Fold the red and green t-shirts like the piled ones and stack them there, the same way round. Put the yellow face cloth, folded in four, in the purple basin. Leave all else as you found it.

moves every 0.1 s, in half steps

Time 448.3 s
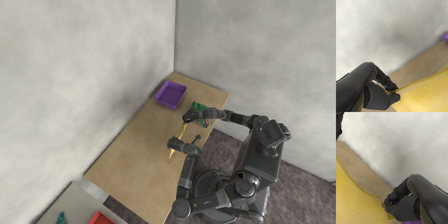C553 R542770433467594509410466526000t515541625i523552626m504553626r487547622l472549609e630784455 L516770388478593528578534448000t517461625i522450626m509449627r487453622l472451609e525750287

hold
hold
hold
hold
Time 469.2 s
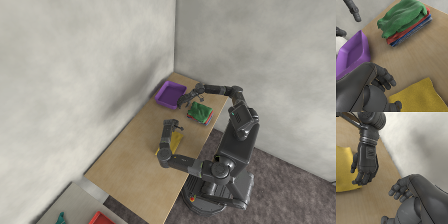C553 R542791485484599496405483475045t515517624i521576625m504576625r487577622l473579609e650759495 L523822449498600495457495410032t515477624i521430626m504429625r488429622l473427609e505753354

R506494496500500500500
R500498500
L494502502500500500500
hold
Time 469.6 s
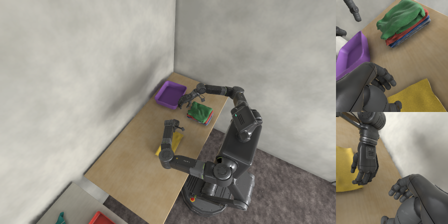C553 R543790484484599495405483475045t515517624i521576625m504576625r487577622l473579609e649760494 L525821448498600495457495410032t515477624i521430626m504429625r488429622l473427609e506754355

hold
hold
hold
hold
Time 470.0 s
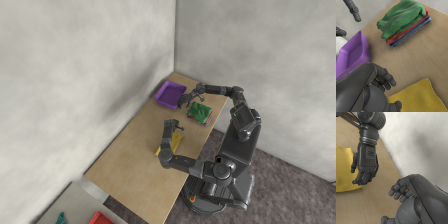C553 R543790484484599495405483475045t515517624i521576625m504576625r487577622l473579609e649760494 L524821448497600495457495410032t515477624i521430626m504429625r488429622l473427609e506754354

Lr500499500
L504508498t500502500i500498500m500498500r500498500l500498500
L512522498500502500500
L516532498500504500500
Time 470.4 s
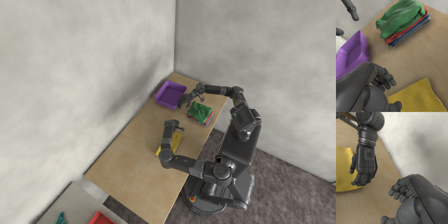C553 R543791485484599495405483475045t515517624i521576625m504576625r487577622l473579609e649760494 L525823448497600495457495410035t514478624i521428626m504428625r488428622l473426609e506755355

L516534498500504500500
L514534498500504500500
L510536496500504500500
L508536496
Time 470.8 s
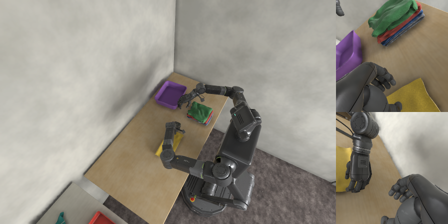C553 R543790484484599495405483475045t515517624i521576625m504576625r487577622l473579609e649760494 L528831448497600495454494411036t514479624i521428626m504427625r488427622l473425609e509760356

L506536496
L504536498
L502538496
L502528496
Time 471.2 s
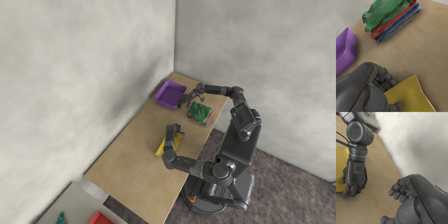C553 R543790484484599495405483475045t515517624i521576625m504576625r487577622l473579609e649760494 L529839448498600495454495411037t514480624i521428625m504427625r488427622l473425609e512765357

Lt501499500
L500514494
L500510494t501498501
L500506494
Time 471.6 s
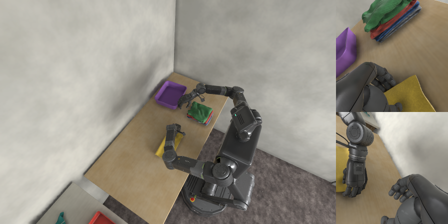C553 R543790484484599495405483475045t515517624i521576625m504576625r487577622l473579609e649760494 L529839448497600495454494411037t514480624i521429625m504428625r488427622l473425609e512765357

Li500498500
L500506496t501498500i500499500
hold
L502504496t501498500i500501500
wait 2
Lt502497500
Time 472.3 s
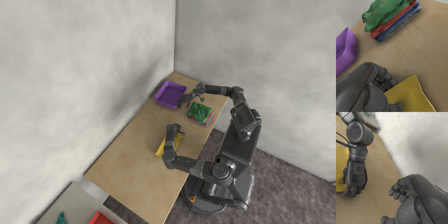C553 R543790484484599495405483475045t515517624i521576625m504576625r487577622l473579609e649760494 L529839448497600495454494411036t515479625i521428625m504428625r488427622l473425609e512765357

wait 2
Lt501495500i500504500m500504500r500504500l500503500
Lt500494500i500505500m500505500r500505500l500505500
Li500505500m500505500r500505500
L502504496t500499500i500505500m500505500r500506500l500505500
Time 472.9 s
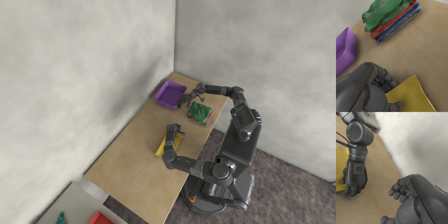C553 R543790484484599495405483475045t515517624i521576625m504576625r487577622l473579609e649760494 L529839448497600495454494411031t514478625i521433625m504432625r488432622l473430609e512765357

Li500505500m500505500r500505500l500505500
Li500505500m500505500r500506500l500505500
Li500506500m500505500r500506500l500505500
Li500506500m500505500r500506500l500505500
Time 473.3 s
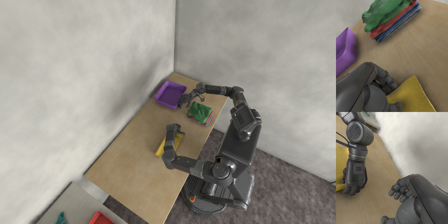C553 R543790484484599495405483475045t515517624i521576625m504576625r487577622l473579609e649760494 L529839448497600495454494411026t514479625i521439626m504438626r488440622l472436609e512765357

Li500506500m500506500r500506500l500505500
Li500507500m500506500r500506500l500505500
Li500507500m500506500r500506500l500505500
Li500508499m500506499r500506500l500505500
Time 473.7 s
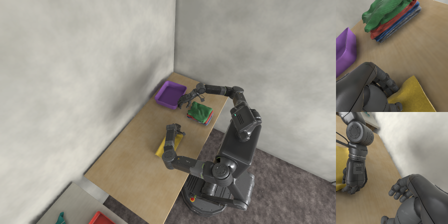C553 R543790484484599495405483475045t515517624i521576625m504576625r487577622l473579609e649760494 L529839448497600495454494411019t514479625i521445627m504445626r488447622l472442609e512765357

Li500509498m500506499r500506499l500506500
Li500507498m500506500r500506499l500506500
Lm500505500l500506500
Lt502487498i499504498m501501499
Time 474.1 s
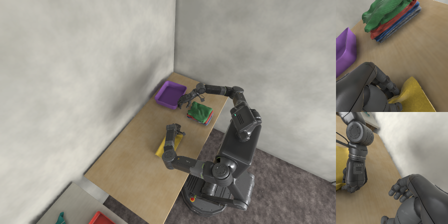C553 R543790484484599495405483475045t515517624i521576625m504576625r487577622l473579609e649760494 L529839448497600495454494411013t514479625i521452625m503451626r488453621l472449610e512765357

Lt503473494i499510496m501504497
Lt504462488i498515493m501507496
Lt504464486i498515492m501509495
Lt504467487i497516492m501510495
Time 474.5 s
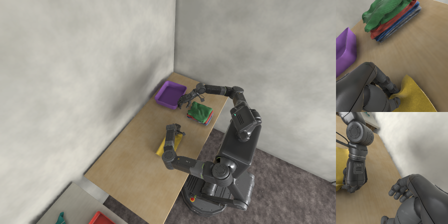C553 R543790484484599495405483475045t515517624i521576625m504576625r487577622l473579609e649760494 L529839448497600495454494411002t515469624i521454624m504451625r488453621l472451609e512765357

Lm501511495
Lt504468487
L502504496t504467486
hold
hold
L502504496
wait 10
L500488496
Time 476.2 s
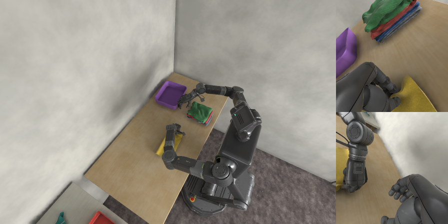C553 R543790484484599495405483475045t515517624i521576625m504576625r487577622l473579609e649760494 L529839448497600495454494411001t515469624i521454624m505451626r488453621l472451609e512765357

L502478492500502498500
L500472492t504467486
L498470490502500498500
L496466488506500496500
